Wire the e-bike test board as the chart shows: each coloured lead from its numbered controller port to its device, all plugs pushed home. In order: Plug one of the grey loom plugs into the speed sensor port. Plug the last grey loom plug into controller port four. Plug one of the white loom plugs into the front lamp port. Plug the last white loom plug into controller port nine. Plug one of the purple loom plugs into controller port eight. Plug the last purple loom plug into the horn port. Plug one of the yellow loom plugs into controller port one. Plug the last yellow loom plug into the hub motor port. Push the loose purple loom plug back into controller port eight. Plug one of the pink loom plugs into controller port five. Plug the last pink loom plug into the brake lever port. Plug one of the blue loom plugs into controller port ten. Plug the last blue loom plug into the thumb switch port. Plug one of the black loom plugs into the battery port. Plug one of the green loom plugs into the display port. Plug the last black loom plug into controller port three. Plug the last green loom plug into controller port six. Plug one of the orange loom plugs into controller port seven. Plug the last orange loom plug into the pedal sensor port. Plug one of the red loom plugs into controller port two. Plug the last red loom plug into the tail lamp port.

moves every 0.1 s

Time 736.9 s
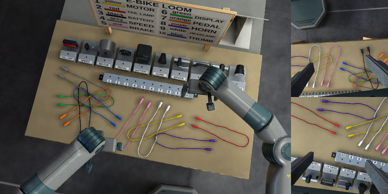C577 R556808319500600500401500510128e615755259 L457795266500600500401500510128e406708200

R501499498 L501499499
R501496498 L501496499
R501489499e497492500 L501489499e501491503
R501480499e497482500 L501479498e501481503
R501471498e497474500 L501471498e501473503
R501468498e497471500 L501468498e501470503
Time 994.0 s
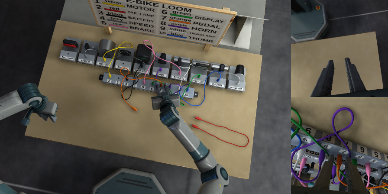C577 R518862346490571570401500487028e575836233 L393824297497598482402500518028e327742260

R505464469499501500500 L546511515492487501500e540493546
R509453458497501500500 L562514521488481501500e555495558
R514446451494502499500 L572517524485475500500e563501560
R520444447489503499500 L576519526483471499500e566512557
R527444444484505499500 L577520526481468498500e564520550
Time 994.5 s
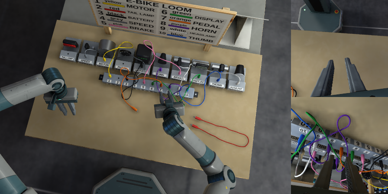C577 R522845331492574567401499489028e582832232 L415830306503594466400500492028e348741281

R536448444480506498500e527461522 L578520526481466496500e559528542
R544454443478507498500e543444520 L578519526481465493500e553534534
R552461441475507498500e558428513 L578519527481465491500e546539527
R557469439474508499500e568418501 L579521527482465489500e541544521
R561476437472509500500e570414487 L579524526483465487500e536549517
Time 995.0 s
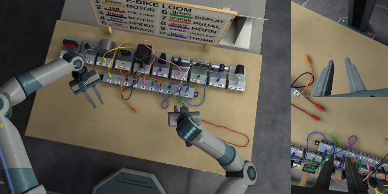C577 R539828309499590543400500498028e600810238 L446839317531580449415499447028e369754295

R562484435472509501500e567416474 L575532523486467487500e529558509
R563490434472509502500e562419462 L566541518488470487500e521567501
R562494434472509503500e555424453 L551548511491475489500e513572495
R562496434473509503500e546434449 L533550503494481491500
R561497435476509504500e535454447 L518542499497487494500
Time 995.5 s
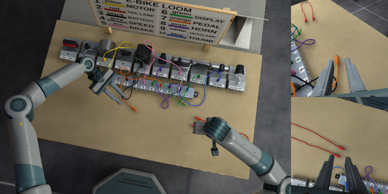C577 R565824284501600508400500510028e625779223 L472855324561564454441498420028e378778296

R559498437478508504500e528470446 L508526498499493496500
R554499442482507504500e522483447
R547499450487505503500
R534499463492503501500 L499500499
R520499478
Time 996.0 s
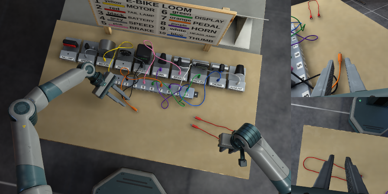C577 R586824262496599485402499519028e635770201 L474862324566562457446500416028e378784295

hold
hold
R500499499499500500500
hold
hold
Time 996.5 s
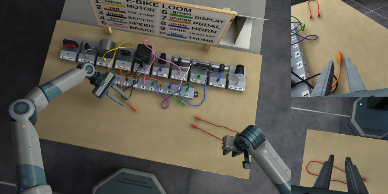C577 R588824260496599483402500519028e635769199 L474862324566562457446500416028e377784295

hold
hold
R498498499 L498499499
R497498500
hold
hold
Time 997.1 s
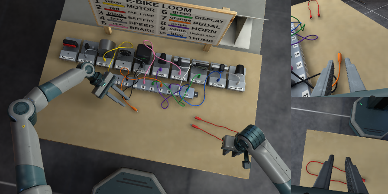C577 R588824260496598483402500519028e635769200 L474862324566562457446500416028e377784294

hold
hold
L509507492500503500500
L519514485500506500500
L526521481500508500500
L525522482500507500500
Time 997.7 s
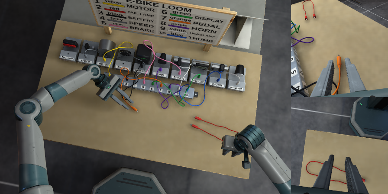C577 R588824260496598483402500519028e635769200 L478865321564562454441499419028e382787295

L519521486
L512517490
L505511495
hold
hold
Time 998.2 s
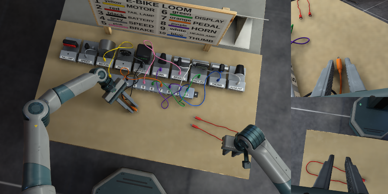C577 R588824260496598483402500519028e635769200 L484872317562562451438499421028e388792295

L499500499501500500472
hold
hold
L498500498500500500500
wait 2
L498484502502502502500
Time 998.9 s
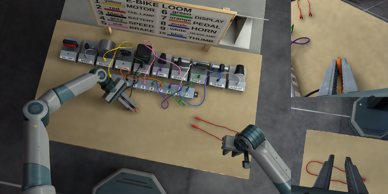C577 R588824260496598483402499519028e635769200 L484872317562562452439500421012e388792295

L497467507504505505500
L496450514510511511500e512447517
L494445519516516517500e524433521
L492447525522521521500e534426520
L490454530525523522500e540432516
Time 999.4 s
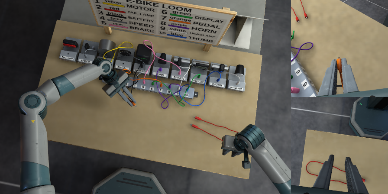C577 R588824260496598483402500519028e635769200 L482856323544577454427501431012e392773301

L489463535527523521500e542439512
L488472539528523519500
L486479542530523517500
L486485543531523516500
L486489544532523513500
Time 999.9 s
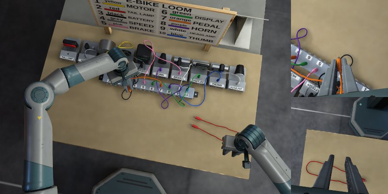C577 R588824260496598483402500519028e635770200 L477845338510598481409501458012e405751304

L486492544533523511500e513470499
L486493546533523509500e504473497
L486494546534524507500e498477497
L485495548534524504500e488485497
L485498550534524502500e475503498
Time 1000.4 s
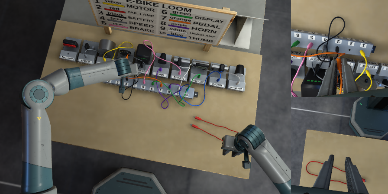C577 R588824260496598483402499519028e635769200 L472842357497596526400500490012e406740303

L486506552534523499500e471520500
L488517551532522497500e468535500
L492532538524516497500e476551501
Re499500503 L496542523514510497500e486555501
L499542510
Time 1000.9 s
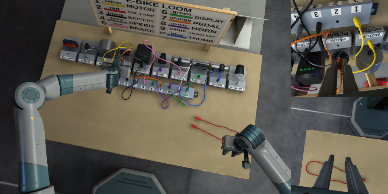C577 R588824260496598483402500519028e635769200 L468850375510580559401500517012e395752303

L499535504503502499500
L499522500
L498511499
hold
hold
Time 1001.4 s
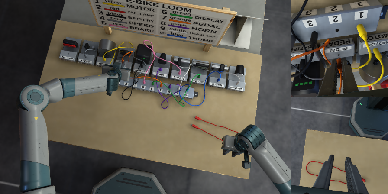C577 R588824260496598483402499519028e635769200 L468860376512578561402500519012e395761303

hold
hold
L499501499
L499503499
L499506499
L499509499
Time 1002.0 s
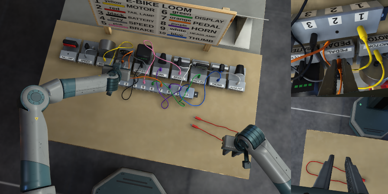C577 R588824260496598483402499519028e635769200 L468861376512579561402500519012e395762303

L499514499
L499517499
L499516499
R499500500 L499512499
L499503499
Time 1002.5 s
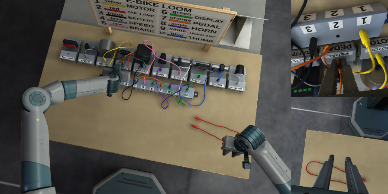C577 R588824259496598483402499519028e635769200 L468864376512577562402500519012e396766303

L498498499e503494501
L498497499
hold
hold
hold
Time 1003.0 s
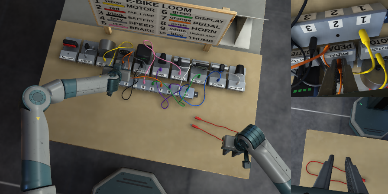C577 R588824260496598483402500519028e635769200 L468864376512579561402500519012e396764303

hold
L499497499500499500516
hold
hold
hold
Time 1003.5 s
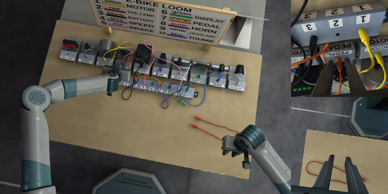C577 R588824260496598483402499519028e635769200 L468863376511579561402500518028e396764303

R498501502499502500500 L499498497
R496508512496511501500 L497487490
R494516523492521502500 L495473480
R492522530489530504500e492512525 L493458470e478470497
R491523532487535505500e487518533 L491448463e475462495
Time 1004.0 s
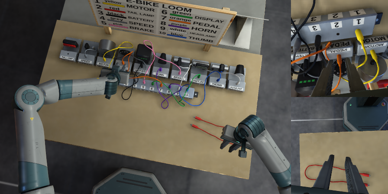C577 R586829267488596476409499541028e633772206 L467854370511579561402500518028e392759302

R492522530487538507500 L490441458498500500500e475456493
R492521528488538508500 L488439454495500501500e474452490
R493520527489538510500 L482441452491500502500e473449487
R493519527491538511500 L475445449487500503500
R494519526492538512500 L464456448484500504500
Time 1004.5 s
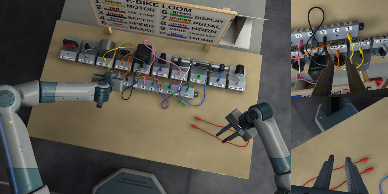C577 R584838279462588473443500582028e629779214 L461831352510584554402500518028e380740298

R494519526494538513500 L453467447481500504500
R493519526495538514500 L443479447479500504500e453475474
R493520526496539514500 L437488448478500504500e452482472
R493521526498539514500 L434494449477500504500
R493522526500539515500 L433497449476500504500
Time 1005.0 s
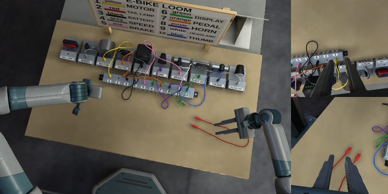C577 R581847289436577495493501600028e629785209 L438824332505596529402500518028e361730287

R492525526502538515500 L433498449476500505500
R490528526503538515500 L433498449476500505500
R488533523504534513500 L433499449477500505500e457514470
R487534518504528510500 L433499449478500504500e457519468
R490526511503518506500 L435500450480500504500
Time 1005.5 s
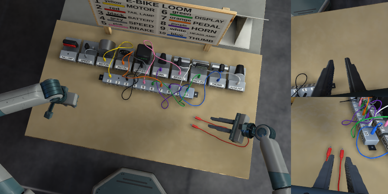C577 R577859299429564529538501592028e630793198 L411824312500600498402500518028e342733274

R494514505 L437500453483500503500
L445500458487500503500
L454499465491500502500
L470500476494500502500
hold
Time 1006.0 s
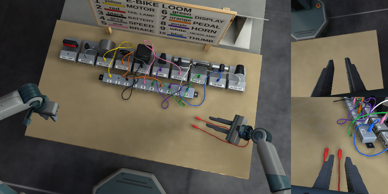C577 R576861300429562534543500590028e630795196 L393824297497599484402500518028e328739259

hold
hold
L499499499
hold
R493502502501499501500
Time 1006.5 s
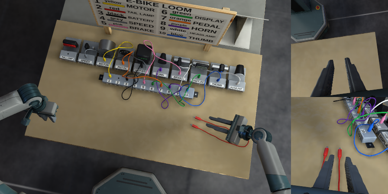C577 R576862300429562534543500590028e630795196 L392824297496598483402500518028e327740259

R482509508501497501500
R472517513500496501500
R468521515500495500500
R473521513
R481519508e489513517
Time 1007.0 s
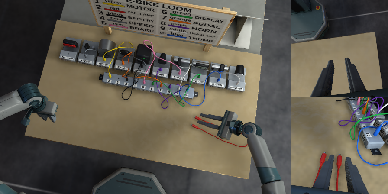C577 R566869305427561530538500592028e625801203 L392824297496598483402500518028e327740259

R489515503e493508511
hold
hold
hold
R500500499500500500473
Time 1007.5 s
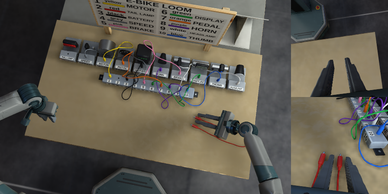C577 R564872305427562530538500592027e623803205 L392824297496598483402500518028e327740259

hold
hold
R499500499
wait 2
R492485503500498499500
R484470507499496497500
R475453512498490492500
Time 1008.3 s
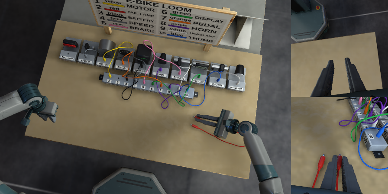C577 R562869306427562529537500593012e624802206 L392824297496598483402499518028e327740259

R469445515496485487500
R463441518495480483500
R460442520495477480500
R457444522497475478500
R454448523498474476500e459458584
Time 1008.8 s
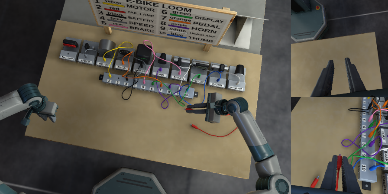C577 R548847314438578507511500599012e618790229 L392824297496598483402499518028e327740259

R450454525500473474500
R446461527502472473500
R443470528505471473500
R442478529507470474500
R441486529509470474500
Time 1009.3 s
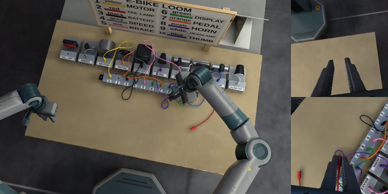C577 R526832325470595491471500596012e594774260 L392824297496598483402499518028e327740259

R441491529511470475500e417470553
R440495529513471476500e417473544
R440497530515470478500e420477535
R439498530518470479500e424483527
R438499531519470481500e427485521
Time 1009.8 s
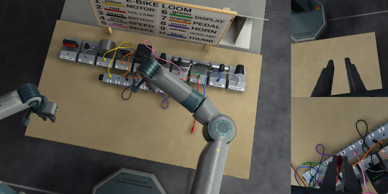C577 R501830337505600503435501576012e562763278 L391824297496598483402500518028e327740259

R436499531521470483500 Le502498502
R434501531522470484500
R430505529523470486500
R429513523524471488500
R438529509523473491500
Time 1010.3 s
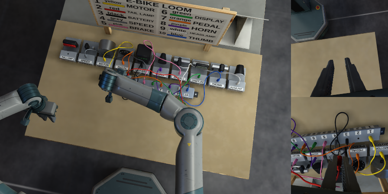C577 R477831348519592534411501546012e535760282 L392824297496598483402500518028e327739259

R451545496521476494500e476528499
R470558493516481497500
R486561497510487499500
R495556501505492500500
R499546502 L501499499
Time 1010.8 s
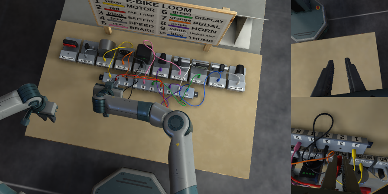C577 R461852350512579560402500520012e529773281 L392824297496598483402500518028e328739259

R501530506e493521496
R503515511e492510498
R505504516e491503500
R505500517
R504499513
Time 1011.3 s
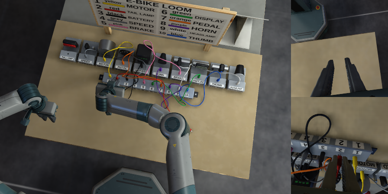C577 R462860355511579560402500518012e527778280 L392824297496598483402500518028e328739259

hold
hold
hold
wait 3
R503499498
hold
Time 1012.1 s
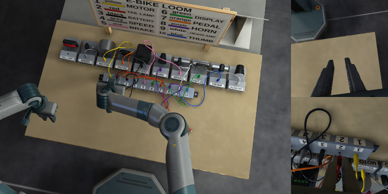C577 R462860357511579560402500518012e527778280 L392824297496598483402500518028e328739259

hold
hold
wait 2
R501500499
R501504499
R500508499
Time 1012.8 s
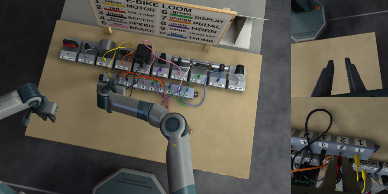C577 R463861357511579560402500518012e527778280 L392824297496598483402500518028e328739259

R500512498
R501514498
R501512497
R501510498499500500500
R501503498
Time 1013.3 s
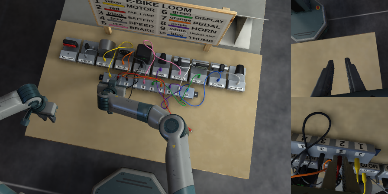C577 R463864357511578562402500518012e527781280 L392824297496598483402500518028e328739259

R501498498
R501497498
hold
hold
hold
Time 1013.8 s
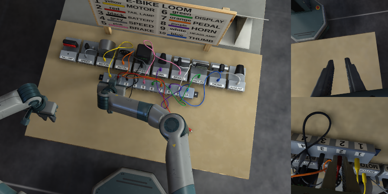C577 R463864357511579560402500518012e527781280 L392824297496598483402500518028e328739259

R501497498500500500516
hold
hold
hold
R500491494
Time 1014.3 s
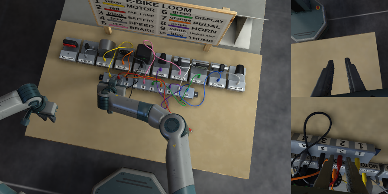C577 R463863356511579560402500518028e527780280 L392824297496598483402500518028e328739259

R497477484e505485503
R497460473e509472506
R497446462499500500500
R504440454497501500500 L511500498499499500500
R514439449494501501500e532459503 L530504499498496500500
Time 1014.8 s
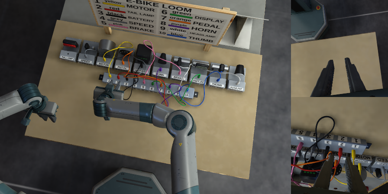C577 R461848346511579560402500518028e532770282 L392824297497598482402500518028e328739259

R530445448491501501500e543461500 L551508500495493501500
R545454450489500502500e555464496 L569512501493490501500
R558463451488500502500e564471491 L579514501491487501500
R566471453487500502500e570477485 L583515500491485500500
R569476453487501502500e573480480 L584514499490483500500
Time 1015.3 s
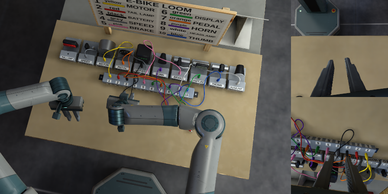C577 R481829325508587548402500518028e555756280 L421830298499596471400499502028e348736279

R570481453486501502500 L584515499489482499500
R571484453485500502500 L585514500488481498500e566518541
R572488453484500502500 L587515500487480497500e564522536
R573491453484500503500 L587515500487479496500e562526531
R574495452484501503500 L588516500487479496500e559531526
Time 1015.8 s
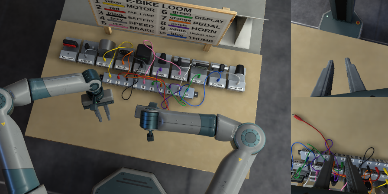C577 R510824307505595530402500518028e585750268 L455836299510589456403499476028e373742296

R574498452484501503500 L587516500488478495500e555532521
R573499452484500503500 L588515500488478494500e552537517
R573499453484500503500 L587515501488478493500e550539514
R573499453484500503500 L587515501488478492500e548541510
R573499453484501502500 L587516502489479492500e549540507
